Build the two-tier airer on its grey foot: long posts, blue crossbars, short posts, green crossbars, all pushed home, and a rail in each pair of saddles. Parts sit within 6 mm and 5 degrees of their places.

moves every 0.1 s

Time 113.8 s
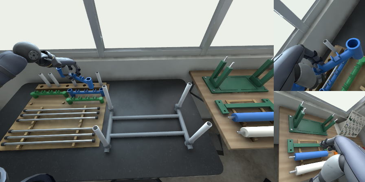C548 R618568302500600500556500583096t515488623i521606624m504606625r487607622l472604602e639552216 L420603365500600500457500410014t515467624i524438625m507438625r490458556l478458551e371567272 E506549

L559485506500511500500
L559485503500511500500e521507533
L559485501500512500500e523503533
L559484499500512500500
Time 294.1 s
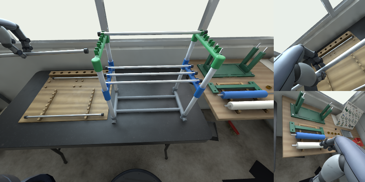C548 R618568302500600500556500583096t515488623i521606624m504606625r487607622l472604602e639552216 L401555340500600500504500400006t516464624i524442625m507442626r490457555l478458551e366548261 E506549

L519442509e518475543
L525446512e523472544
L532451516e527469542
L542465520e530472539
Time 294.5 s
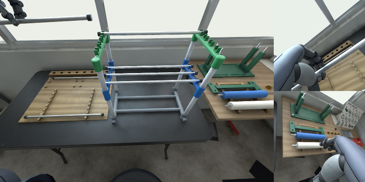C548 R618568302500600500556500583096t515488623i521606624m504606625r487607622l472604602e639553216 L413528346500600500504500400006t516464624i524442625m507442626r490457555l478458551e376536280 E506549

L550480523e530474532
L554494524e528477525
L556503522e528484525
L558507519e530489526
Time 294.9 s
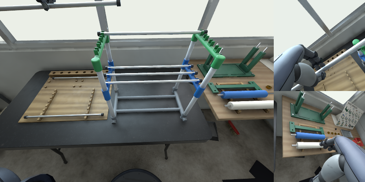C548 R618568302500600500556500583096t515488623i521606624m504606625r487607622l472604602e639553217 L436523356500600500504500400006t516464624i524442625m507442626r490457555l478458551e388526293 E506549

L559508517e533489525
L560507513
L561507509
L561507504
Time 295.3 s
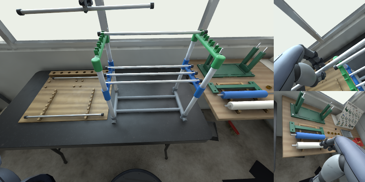C548 R618568302500600500556500583096t515488623i521606624m504606625r487607622l472604602e639553216 L462526362500600500504500400006t516464624i524442625m507442626r490457555l478458551e404521304 E506549

L561507501
L560506498e541491514
L560506495e542491511
L559507494e544493510
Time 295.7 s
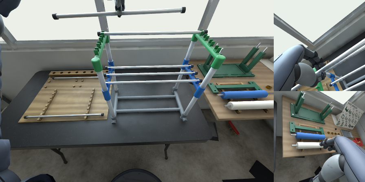C548 R618568302500600500556500583096t515488623i521606624m504606625r487607622l472604602e639553216 L489529362500600500504500400006t516464624i524442625m507442626r490457555l478458551e423518311 E506549

L557509494e543496508
L550511494e538497505
L542513495e530493499
L530516497e519495498
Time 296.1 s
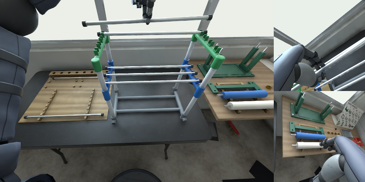C548 R618568302500600500556500583096t515488623i521606624m504606625r487607622l472604602e639553216 L511535360500600500504500400006t516464624i524442625m507442626r490457555l478458551e440515313 E506549

L519518497
L509517499
L502514500
L499508500
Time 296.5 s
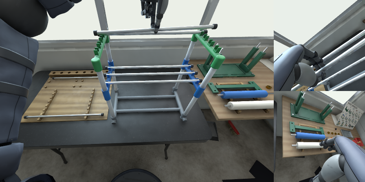C548 R618568302500600500556500583096t515488623i521606624m504606625r487607622l472604602e639553216 L517542359500600500504500400006t516464624i524442625m507442626r490457555l478458551e443517314 E506549

hold
hold
hold
L499502500500501502500
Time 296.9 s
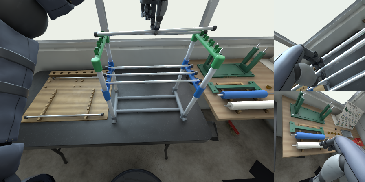C548 R618568302500600500556500583096t515488623i521606624m504606625r487607622l472604602e639553217 L517542359500600500504500400006t516464624i524442625m507442626r490457555l478458551e443517315 E506549

L499504500500502504500
L500506500
L500507500
L500508499
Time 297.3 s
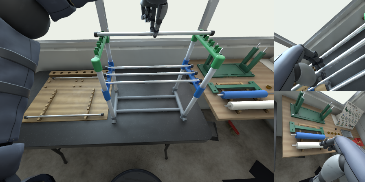C548 R618568302500600500556500583096t515488623i521606624m504606625r487607622l472604602e639553216 L517544359496600500502500400006t516464624i524442625m507442626r490457555l478458551e443518315 E506549

L499508500
L499506500
L500505500
hold
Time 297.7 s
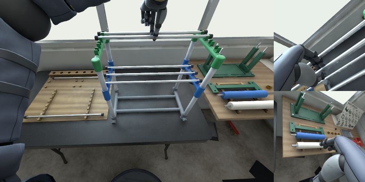C548 R618568302500600500556500583096t515488623i521606624m504606625r487607622l472604602e639553216 L517548359496600500502500400006t516464624i524442625m507442626r490457555l478458551e443520315 E506549

hold
hold
Lt500491497i499504499m499505498
Lt499500500i500501500m500501500
Lt500502500i500498500m500499500
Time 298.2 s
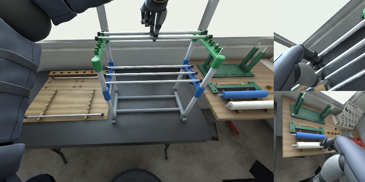C548 R618568302500600500556500583096t515488623i521606624m504606625r487607622l472604602e639553216 L517548359496600500502500400008t515464624i524441625m507442626r490457555l478458551e443520316 E506549

Lt500503500i500497500m500497500
Lt500503500i500496500m500496500
Li500497500
Lt500502500i500499500m500497500r500501502l500501501
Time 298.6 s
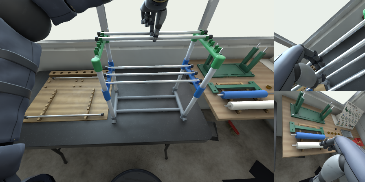C548 R618568302500600500556500583096t515488623i521606624m504606625r487607622l472604602e639553216 L517548359496600500502500400015t515468624i524438625m507438626r490457555l478458551e443520316 E506549

Lm500498499r500502506l501502505
L499499500t500501500i500499500r500502504l500502504
L499498500t500501500i500499500r500503504l501502504
L500496500m499500500r500502504l501501504
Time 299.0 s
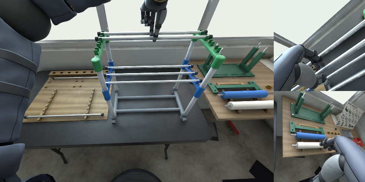C548 R618568302500600500556500583096t515488623i521606624m504606625r487607622l472604602e639553216 L517548359496600500502500400017t515469624i524437625m507436625r490459560l478461555e442520315 E506549

L500494500
L500490500l500499503
L499483499r500500502l500500502
L496474499
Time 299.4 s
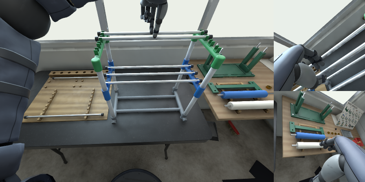C548 R618568302500600500556500583096t515488623i521606624m504606625r487607622l472604602e639553216 L517544359496600500503500400018t515469624i524437625m506436625r490461564l479461559e443518315 E506549

L489466500e498483491
L475467501r500499501e486484491
L458472502e469491493
L445483502e457499494
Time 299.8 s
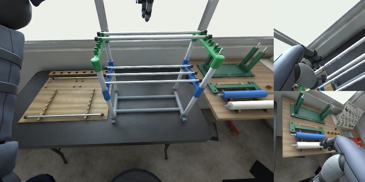C548 R618568302500600500556500583096t515488623i521606624m504606625r487607622l472604602e639553217 L509531359496600500502500400018t515470624i524437625m506436625r491460566l479461560e437512311 E506549

L439493503e450506493
L439501502e449511491
L440506501500499499500e449514489
L441511499e450517486
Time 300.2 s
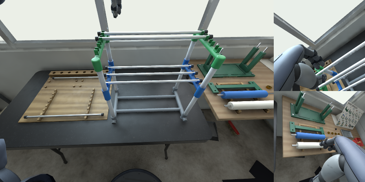C548 R618568302500600500556500583096t515488623i521606624m504606625r487607622l472604602e639553216 L483528360497600500503501400018t515470624i524437625m506436625r491460566l479461560e415516307 E506549

L442514496499500500500e451519483
L442518493e453522480
L444521490e454524476
L447525487500500500500e456526472
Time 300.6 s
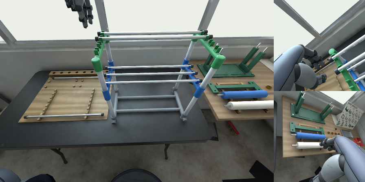C548 R618568302500600500556500583096t515488623i521606624m504606625r487607622l472604602e639553216 L457535358498600500503500400018t515470624i524437625m506436625r491460566l479461560e393526298 E506549

L449527485e458525467
L450530483
L452532480
L455534478
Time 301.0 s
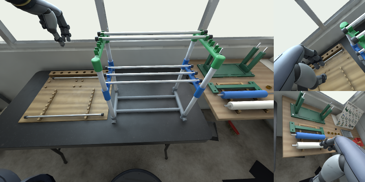C548 R618568302500600500556500583096t515488623i521606624m504606625r487607622l472604602e639553216 L435548351498600500503501400018t515470624i524437625m506436625r491460566l479461560e376538282 E506549

L457536478500499499500
L460539478
L464543479
L467546481499500500500
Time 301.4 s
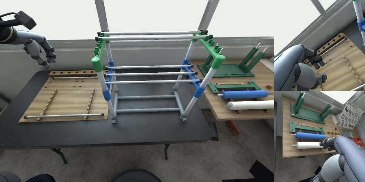C548 R618568302500600500556500583096t515488623i521606624m504606625r487607622l472604602e639553217 L415567340499600501504501400018t515470624i524437625m506436625r491460566l479461560e366549260 E506549

L471550484
L475553487
L479555488
Re500499500 L482557490500500499500e499506470
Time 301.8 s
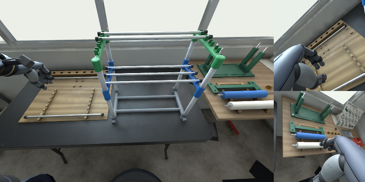C548 R618568302500600500556500583096t515488623i521606624m504606625r487607622l472604602e639553216 L405587334499600500504500400018t515470624i524437625m506436625r491460566l479461560e363553241 E506549

L485558492e501504478
L489557494e501501488
Re500500501 L492557495e500500496
L494553497
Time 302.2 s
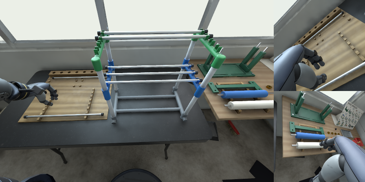C548 R618567302500600500556500583096t515488623i521606624m504606625r487607622l472604602e639552217 L398615330500600500504500400018t515470624i524437625m506436625r491460566l479461560e363554235 E506549

L497546498
L499539499
L499533500
L499526500
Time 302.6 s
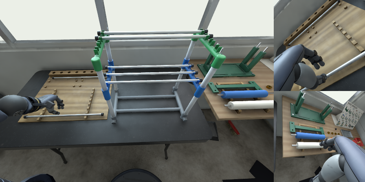C548 R618567302500600500556500583096t515488623i521606624m504606625r487607622l472604602e639552216 L397633330500600500504500400018t515470624i524437625m506436625r491460566l479461560e363554240 E506549

L500518499
L500511500
hold
L500500500
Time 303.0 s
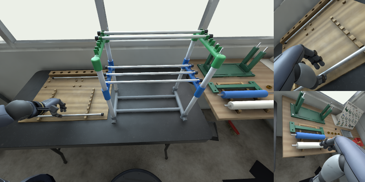C548 R618567302500600500556500583096t515488623i521606624m504606625r487607622l472604602e639552216 L397639330500600500504500400018t515470624i524437625m506436625r491460566l479461560e363554243 E506549

hold
hold
L500505500
L500510500
L500513500
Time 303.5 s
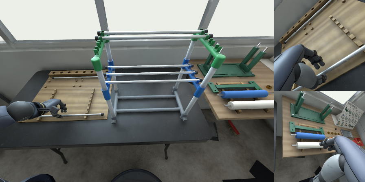C548 R618567302500600500556500583096t515488623i521606624m504606625r487607622l472604602e639552216 L397641330500600500504500400018t515470624i524437625m506436625r491460566l479461560e363555244 E506549

L500512500
L500510500
L500508500
hold
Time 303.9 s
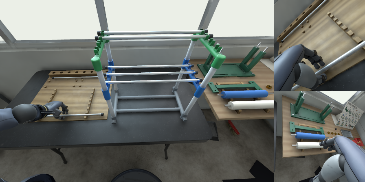C548 R618567302500600500556500583096t515488623i521606624m504606625r487607622l472604602e639552216 L397645330500600500504500400018t515470624i524437625m506436625r491460566l479461560e363555246 E506549

hold
hold
Lt500495500i500504500m500505500
hold
Li500504500m500505500
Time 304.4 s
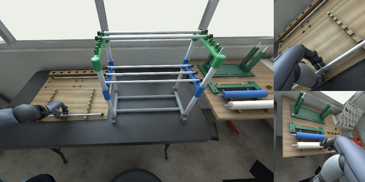C548 R618567302500600500556500583096t515488623i521606624m504606625r487607622l472604602e639552216 L397646330500600500504500400012t515466624i524439625m506440625r491460566l479461560e363555246 E506549

Lt500496500i500505500m500505500
Lt500501500m501500500
Lt500499500i499500500m500501500
Lt501491497i499503498m500504497r500500499l500500499
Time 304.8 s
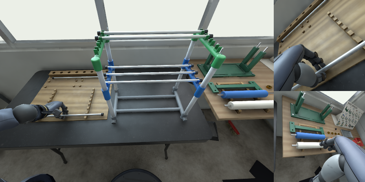C548 R618567302500600500556500583096t515488623i521606624m504606625r487607622l472604602e639552216 L397646330500600500504500400010t515466625i524441626m506441626r491460566l479461560e363555246 E506549

Lt501484494i498506497m499508496r500500497l501500497
Lt502481493i498508497m499509496
Lr500500497
L500498500t502484494i499508497r499500497l501500497
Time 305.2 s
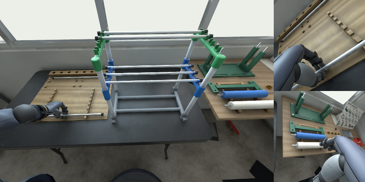C548 R618567302500600500556500583096t515488623i521606624m504606625r487607622l472604602e639552216 L397646330500600500504500400007t515463624i523442625m506442625r491460563l479461557e363555246 E506549

L500495500m500509496
L500489500r500500497
L500482500r500499497l500500498
L500473500
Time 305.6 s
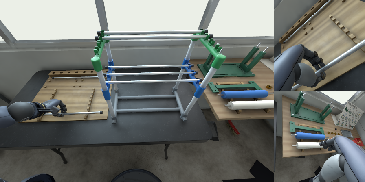C548 R618567302500600500556500583096t515488623i521606624m504606625r487607622l472604602e639552216 L397640330500600500504500400006t515463624i524442625m507442625r490460559l479461554e363554244 E506549

L500463500
L501453500r500499498l500499499e500499480
L501445501e501500480
L502440501e500501484
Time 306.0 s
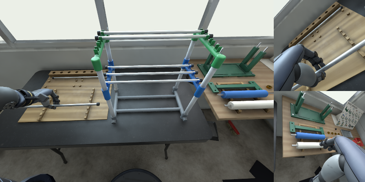C548 R618567302500600500556500583096t515488623i521606624m504606625r487607622l472604602e639552217 L397618330499600500504500400006t515463624i524442625m507442625r490459557l479460552e363554236 E506549

L502439502r499499499l500499499e500501493
L502439502e499501499
L503438503500499500500e499501506
L504438504e499501515
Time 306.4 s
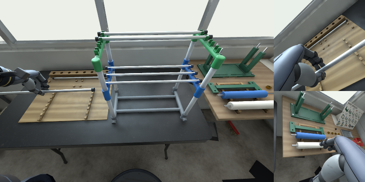C548 R618568302500600500556500583096t515488623i521606624m504606625r487607622l472604602e639552216 L399591331500600501505501400006t515463624i524442625m507442625r490458557l478459552e363555235 E506549

L505438505r500499499l500499499
L506439505
L507439506
L508439508
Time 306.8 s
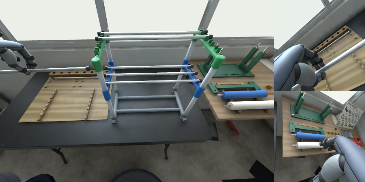C548 R618568302500600500556500583096t515488623i521606624m504606625r487607622l472604602e639552216 L401568333500600500505500400006t515463624i524442625m507442625r490457556l478458551e363552246 E506549

L510440509
L513441511
L516441513e514474544
L519444516
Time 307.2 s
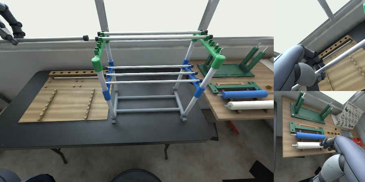C548 R618568302500600500556500583096t515488623i521606624m504606625r487607622l472604602e639552216 L407538338500600500505500400006t515463624i524442625m507442625r490457556l478458551e368544265 E506549

L524447519500500500500
L531455525
L537466531
L543479535
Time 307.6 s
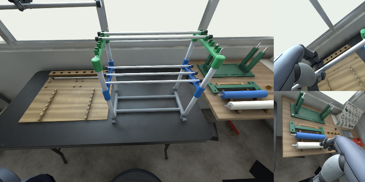C548 R618568302500600500556500583096t515488623i521606624m504606625r487607622l472604602e639552216 L422520350500600500504500400006t515463624i524442625m507442625r490457556l478458551e380530284 E506549

L548492537
L551500534e534484529
L554502529e535486526
L557501521e537487524
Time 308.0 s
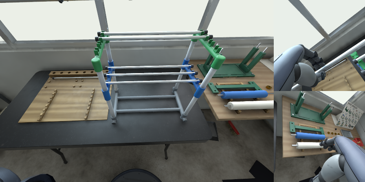C548 R618568302500600500556500583096t515488623i521606624m504606625r487607622l472604602e639552216 L441520363500600500504500400006t515463624i524442625m507442625r490457556l478458551e396522298 E506549

L560501514e538489522
L561501506e538489518
L561501497e537489515
L560501489e536490512
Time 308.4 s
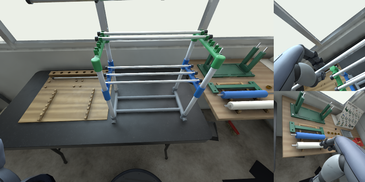C548 R618568302500600500556500583096t515488623i521606624m504606625r487607622l472604602e639552216 L468520367500600500505500400006t515463624i524442625m507442625r490457556l478458551e412517306 E506549

L559501483e534486506
L558502479e533482501
L557503476e534483500
L555508476e532483498
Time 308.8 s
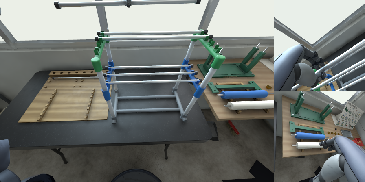C548 R618568302500600500556500583096t515488623i521606624m504606625r487607622l472604602e639552216 L497522357500600500505500400006t515463624i524442625m507442625r490457556l478458551e428510308 E506549

L552514477e532487498
L545520480e528497502
L535527485e521505506
Re501502502 L523530491
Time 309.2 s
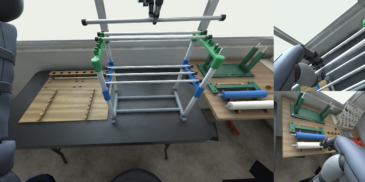C548 R618568302500600500556500583096t515488623i521606624m504606625r487607622l472604602e639552216 L515532349500600500505500400006t515463624i524442625m507442625r490457556l478458551e440508309 E506549

L511530495m499510495
L504525498
L500518499
L500512499
